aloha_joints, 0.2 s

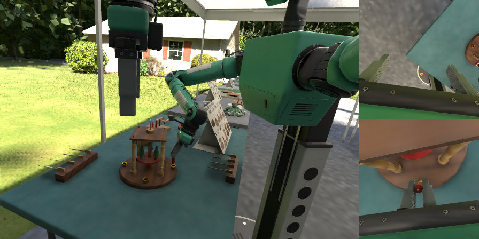R joints 70 31 -111 125 33 -84 114, 436 -94 101, 42 -4 -91, -13 -99 -2, 13. L joints 113 58 -101 96 103 -97 38, 589 370 450, 0 0 -100, 0 -100 0, 110. Torso joints 702. Base. Camera 564 685 515, -17 -94 -30, -98 15 8
[1.974, 1.010, -1.762, 1.676, 1.797, -1.698, 0.661, 1.00, 1.223, 0.539, -1.946, 2.177, 0.570, -1.460, 1.987, 0.12, 0.702, 0.000, 0.000, 0.000]

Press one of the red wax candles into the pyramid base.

[1.974, 1.010, -1.762, 1.676, 1.797, -1.698, 0.661, 1.00, 1.221, 0.536, -1.948, 2.173, 0.569, -1.464, 1.986, 0.00, 0.702, 0.000, 0.000, 0.000]
